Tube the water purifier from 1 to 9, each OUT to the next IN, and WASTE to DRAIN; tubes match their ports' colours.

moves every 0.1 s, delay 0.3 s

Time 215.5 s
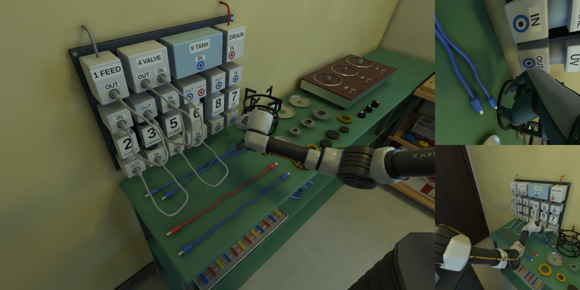C542 R533654440543581539432500574012t515528624i515566626m506543574r490540566l479539560e592613355

R501513498508499491500
R502513499505499495500
R502511499
R502506499
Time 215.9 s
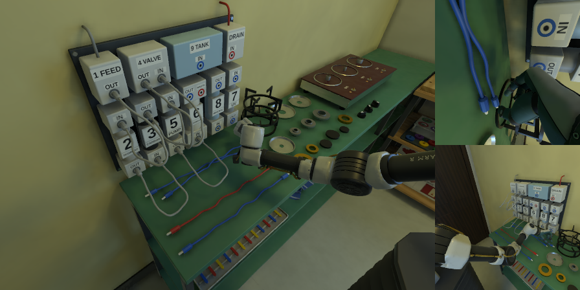C542 R533659441556565552431500573012t515528624i515566626m506543574r490540566l479539560e584613349

hold
hold
hold
hold
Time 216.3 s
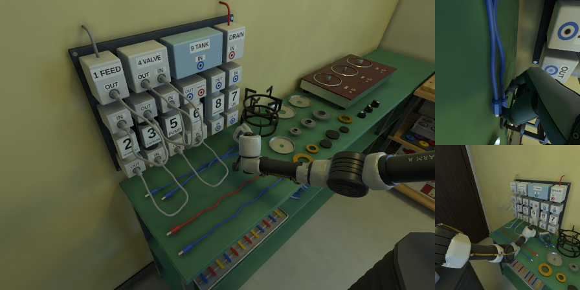C542 R533663441557561554431500572012t515528624i515566626m506543574r490540566l479539560e583612349

R501497499t500506500i500495500
hold
Ri501494500
Rt501504500i501494500
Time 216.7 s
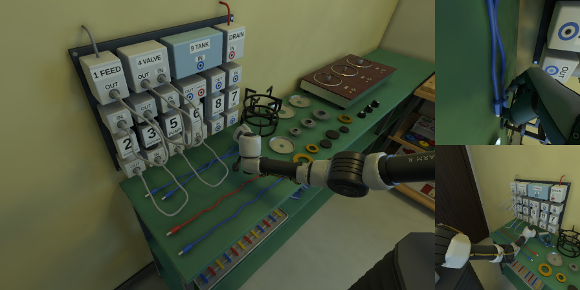C542 R533664441557562554431500572012t514528624i515566626m506543574r490540566l479539560e583612349

Rt501501499i500497499
R501497499t501506498i500494498m500500499r500500499l500500499
Rt501510497i501490496m500500497r500500497l501500497
Rt501511497
